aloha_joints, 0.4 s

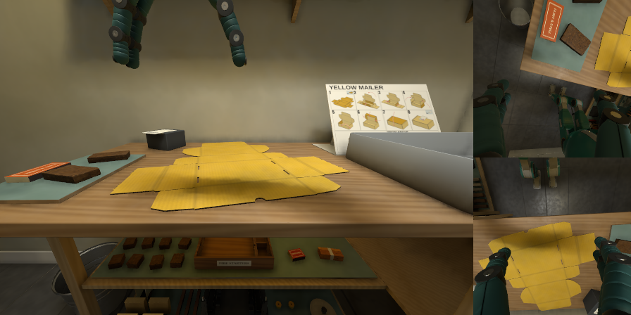R joints 117 24 -52 83 95 -113 -4, 434 71 237, 0 0 -100, 0 100 0, 126, tips 0 -75 146, 12 74 147, -12 74 147. L joints 18 98 21 92 -70 99 -63, 414 486 188, 9 -23 -97, 24 -94 24, 126, tips 0 75 145, 12 -74 147, -12 -74 147. Torso joints 428. Base. Head 0 17. Camera 196 0 168, 96 0 -30, 0 -100 0
[0.309, 1.703, 0.365, 1.603, -1.227, 1.734, -1.096, 1.00, 0.000, 0.075, 0.145, 0.012, -0.074, 0.147, -0.012, -0.074, 0.147, 2.037, 0.414, -0.901, 1.445, 1.650, -1.979, -0.062, 1.00, 0.000, -0.075, 0.146, 0.012, 0.074, 0.147, -0.012, 0.074, 0.147, 0.428, 0.000, 0.000, 0.000, -0.002, 0.300]

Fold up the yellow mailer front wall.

[0.601, 1.562, 0.034, 1.540, -1.259, 1.637, -1.022, 1.00, 0.000, 0.075, 0.145, 0.012, -0.074, 0.147, -0.012, -0.074, 0.147, 2.034, 0.412, -0.896, 1.444, 1.646, -1.984, -0.062, 1.00, 0.000, -0.075, 0.146, 0.012, 0.074, 0.147, -0.012, 0.074, 0.147, 0.428, 0.000, 0.000, 0.000, -0.001, 0.300]
